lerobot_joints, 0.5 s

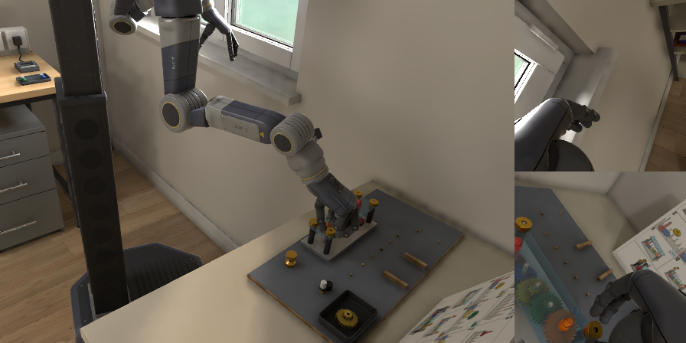R joints 65 10 -3 85 13 -60 -20, 326 -568 93, 0 0 -100, 71 -70 0, 22, tips 14 28 124, 23 65 125, 6 65 124, -10 40 58, -22 41 53. L joints -92 -39 77 137 34 -93 19, 315 178 252, -16 6 -98, -93 34 17, 96, tips 15 12 123, 21 -106 124, 4 -106 125, -13 -107 122, -28 -104 102. Torso joints 733. Base. Camera -163 -1141 671, 39 76 -53, 91 -41 8
{"right_j1.pos": 64.7, "right_j2.pos": 9.6, "right_j3.pos": -2.9, "right_j4.pos": 85.4, "right_j5.pos": 12.6, "right_j6.pos": -59.9, "right_j7.pos": -19.9, "right_grip.pos": 23, "right_thumb_x.pos": 13.7, "right_thumb_y.pos": 27.8, "right_thumb_z.pos": 124.0, "right_index_x.pos": 23.3, "right_index_y.pos": 64.8, "right_index_z.pos": 124.9, "right_middle_x.pos": 6.3, "right_middle_y.pos": 64.5, "right_middle_z.pos": 124.4, "right_ring_x.pos": -9.7, "right_ring_y.pos": 40.2, "right_ring_z.pos": 58.2, "right_little_x.pos": -22.0, "right_little_y.pos": 40.9, "right_little_z.pos": 52.8, "left_j1.pos": -91.5, "left_j2.pos": -38.6, "left_j3.pos": 77.2, "left_j4.pos": 136.7, "left_j5.pos": 33.9, "left_j6.pos": -92.9, "left_j7.pos": 19.4, "left_grip.pos": 100, "left_thumb_x.pos": 15.0, "left_thumb_y.pos": 12.1, "left_thumb_z.pos": 123.1, "left_index_x.pos": 21.1, "left_index_y.pos": -105.7, "left_index_z.pos": 124.2, "left_middle_x.pos": 4.0, "left_middle_y.pos": -106.2, "left_middle_z.pos": 125.3, "left_ring_x.pos": -12.5, "left_ring_y.pos": -106.9, "left_ring_z.pos": 121.6, "left_little_x.pos": -28.1, "left_little_y.pos": -104.4, "left_little_z.pos": 102.2, "t1.pos": 732.7, "forward.pos": 0.0, "left.pos": 0.0, "turn_left.pos": 0.0}

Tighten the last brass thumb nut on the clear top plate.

{"right_j1.pos": 77.9, "right_j2.pos": 24.2, "right_j3.pos": -10.3, "right_j4.pos": 67.4, "right_j5.pos": 40.1, "right_j6.pos": -81.1, "right_j7.pos": -75.8, "right_grip.pos": 21, "right_thumb_x.pos": 15.2, "right_thumb_y.pos": 31.1, "right_thumb_z.pos": 123.5, "right_index_x.pos": 23.4, "right_index_y.pos": 64.7, "right_index_z.pos": 124.9, "right_middle_x.pos": 6.3, "right_middle_y.pos": 64.3, "right_middle_z.pos": 124.4, "right_ring_x.pos": -9.7, "right_ring_y.pos": 40.2, "right_ring_z.pos": 65.8, "right_little_x.pos": -21.0, "right_little_y.pos": 38.9, "right_little_z.pos": 59.3, "left_j1.pos": -91.4, "left_j2.pos": -38.6, "left_j3.pos": 77.2, "left_j4.pos": 136.7, "left_j5.pos": 34.0, "left_j6.pos": -92.9, "left_j7.pos": 19.3, "left_grip.pos": 100, "left_thumb_x.pos": 15.0, "left_thumb_y.pos": 12.1, "left_thumb_z.pos": 123.1, "left_index_x.pos": 21.1, "left_index_y.pos": -105.7, "left_index_z.pos": 124.2, "left_middle_x.pos": 4.0, "left_middle_y.pos": -106.2, "left_middle_z.pos": 125.3, "left_ring_x.pos": -12.5, "left_ring_y.pos": -106.9, "left_ring_z.pos": 121.6, "left_little_x.pos": -28.1, "left_little_y.pos": -104.4, "left_little_z.pos": 102.2, "t1.pos": 732.9, "forward.pos": 0.0, "left.pos": 0.0, "turn_left.pos": 0.0}
